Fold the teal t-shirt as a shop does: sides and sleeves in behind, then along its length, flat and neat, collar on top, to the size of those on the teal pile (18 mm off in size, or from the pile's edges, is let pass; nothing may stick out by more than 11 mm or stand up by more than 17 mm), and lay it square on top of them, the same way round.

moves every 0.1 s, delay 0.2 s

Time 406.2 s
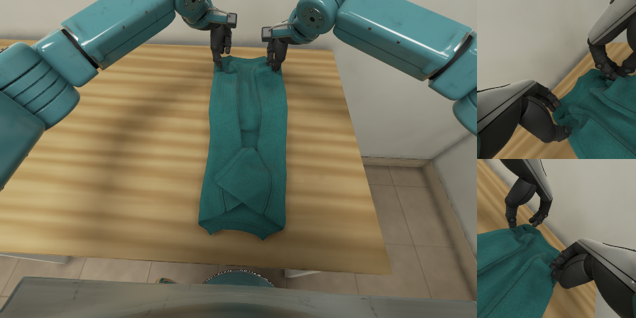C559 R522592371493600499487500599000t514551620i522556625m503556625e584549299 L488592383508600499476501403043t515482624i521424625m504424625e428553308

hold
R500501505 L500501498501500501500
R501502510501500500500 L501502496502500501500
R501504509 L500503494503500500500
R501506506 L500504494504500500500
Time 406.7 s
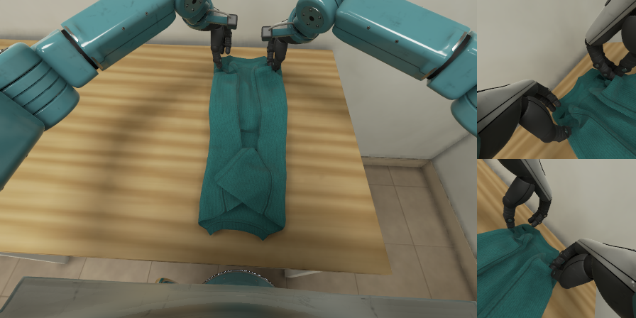C559 R522592373493600499487500599000t514551620i522556625m503556625e583549299 L488592382507600500476502403044t515483624i521424625m504424625e428553308

R501507505 L500506494504500500500
R501508506 L501507493504500500500
R500508506 L500507495504500499500
R500507505 L500507497503500499500
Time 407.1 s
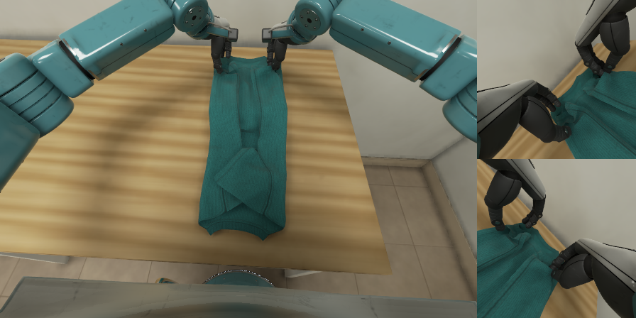C559 R522595376493600500486499599000t514551620i522556625m503556625e581550300 L488594380507600506476507403044t515483624i521424625m504424625e424556306

R500505503 L501506499
R501504502t506525485 L501504501501500500500
R500501503501500500500t504517491i497482492m501490495 L501503503
R500499504502500500500t502499500i498493497m501497498 L500503504
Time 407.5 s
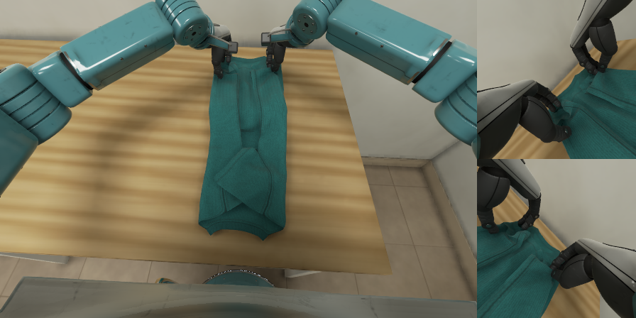C559 R522598377493600500486499599000t514551620i522556625m503556625e580552300 L489596379508599509477511403044t515483624i521424625m504424625e422559305

R500499504503500500500t502483504i500504500m501505500 L500502505
R500500503503500500500t504483505i502502500m502501500 L500501506
R500501503502500500500t505477504i502508500m501507500 L501500506
R500501504502500500500t501490502i501504501m500503501 L500500506499500500500t500499500
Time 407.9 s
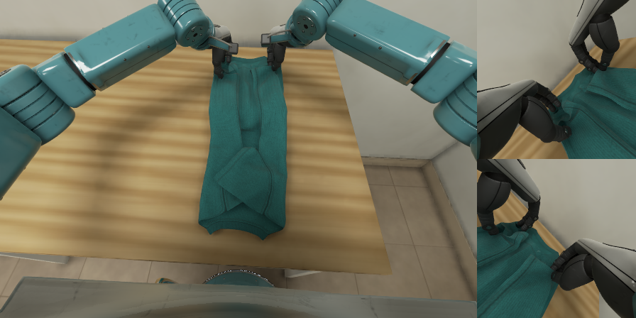C559 R522598379493600503486496599000t513543622i520558625m504558625e579552300 L489598380507599510477511403044t515483624i521424625m504424625e423559305

R500501504t500491500i501508500m500508500 L500500506498500500500
R500500504t499499500i500502500m500503500 L500500506498500500500t500498500m500501500
R499500504499500500500t499493500i500507500m500508500 L500501505497500500500t500499500i500501500
R499500504t499497500i499502500m500503500 L500501504496500500500
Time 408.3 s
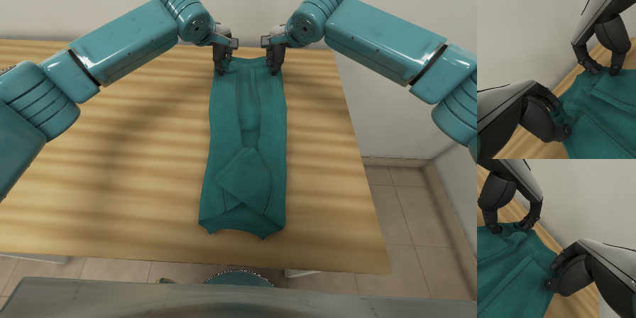C559 R522598381493600505486494599021t516528624i522564625m504564625e579552300 L489598383507599508476509403043t515482624i521424625m504424625e425558306

R500500505498500500500t500493500i500507500m500507500 L500501503496500501500
R500500505497500500500t500497500i500502500m500502500 L501501503496500501500
R500501504496500500500t500493500i500507500m500507500 L500501503496500500500
R500501503496500500500t500496500 L500501503495500500500
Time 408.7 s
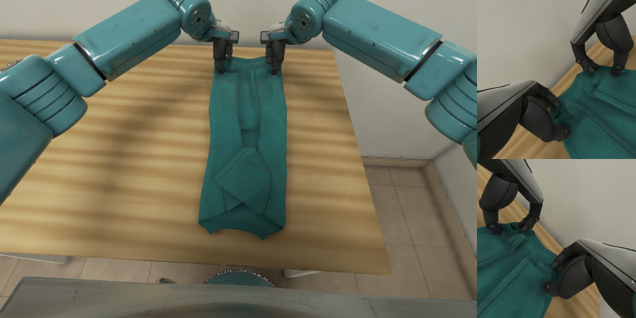C559 R522598382493600502486497599032t515523624i521570625m504570625e577552301 L489598384507600502476504403042t515482624i521425625m504425625e429557307

R500501502496500500500 L500502502495500500500
R500501501496500501500 L501501501496500500500
R500501500497500500500 L500501500
hold
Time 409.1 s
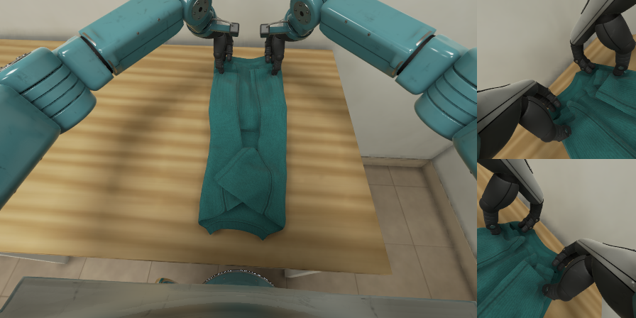C559 R522598383493600497486502599041t515519624i521575625m504575625e573551302 L489599385507600496476497403042t515482624i521425625m504425625e433555308

R500500500500500500500
hold
hold
L500500500
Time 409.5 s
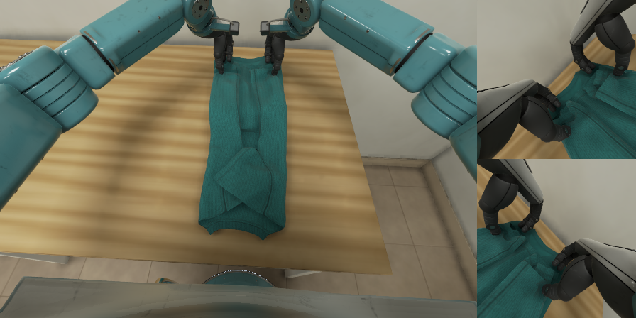C559 R522598383492600494486505599042t515519624i521575625m504576625e571550302 L489599385507600494476496403042t515482624i521425625m504425625e434554308

R499502500 L500501500499500500500
R499504501498501500500 L500503501497500501500
R499506501497501500500 L500504501497500501500
R500506501497500500500 L500505500498500500500
L500505500498500500500m500499500
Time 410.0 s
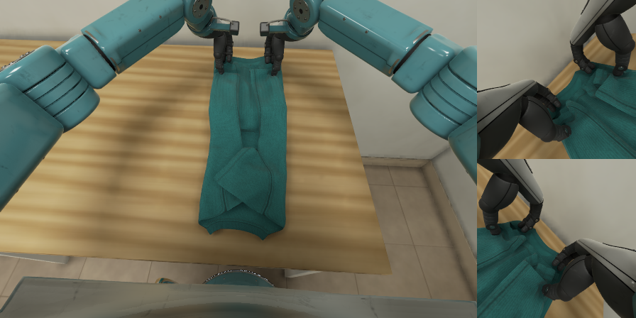C559 R522599383492599493487506599042t515519624i521575625m504575625e570551302 L489599385506599492476494403042t515482624i521425625m504425625e435554308

R500504500
Rm500501501
hold
Rt501500500 Lt500501500
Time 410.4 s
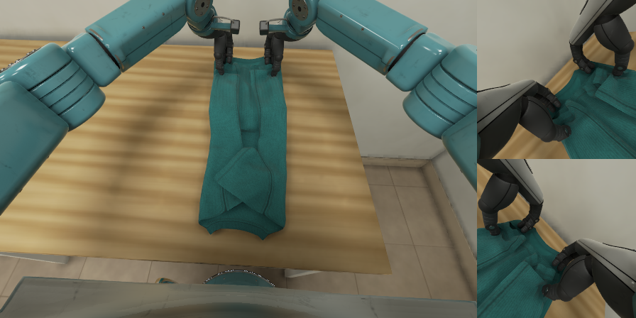C559 R522600384492599491487508599042t515518624i521575625m504575625e569550303 L489600385506599490476491403041t515481624i521425625m504426625e437554308

Rm499501501 L500503500
hold
Lm501498501
Rm500502501
hold
L501503500
R500504499t500502500i500499500m500500501 Lt500498500i500501500m499500500
Rt501511498i500494499m500497499 L500503499501500500500t501490498i500506499m500503499
R501503498500500500500t502520496i500487498m500493499 L500503498t502480496i500513498m500506499
R501503497501500500500t503533490i499480495m500488497 L500503498501500499500t503467490i499521495m500511497
R501503498t503531489i499480494m500488497 L500503498502500499500t504463485i499523492m500513496
